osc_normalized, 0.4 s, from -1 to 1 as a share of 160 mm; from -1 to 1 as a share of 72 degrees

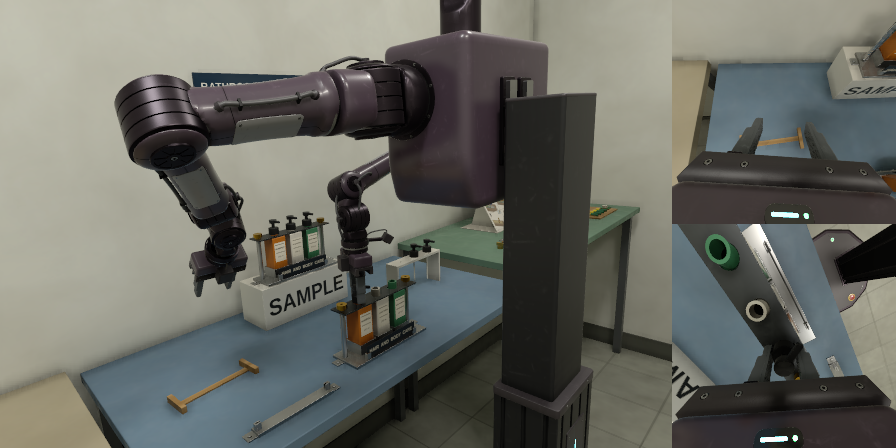R 359 -5 155, 0 0 -100, -91 42 0, 31. L 505 314 245, 64 -9 -77, -14 -99 0, 60. Base. Camera -396 737 589, 72 -65 -22, -68 -73 -7

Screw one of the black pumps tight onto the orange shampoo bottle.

[0.004, -0.002, -0.003, -0.004, -0.002, -0.468, 0.54, 0.000, 0.000, 0.000, 0.000, 0.000, 0.000, -0.08, 0.000, 0.000, 0.000]
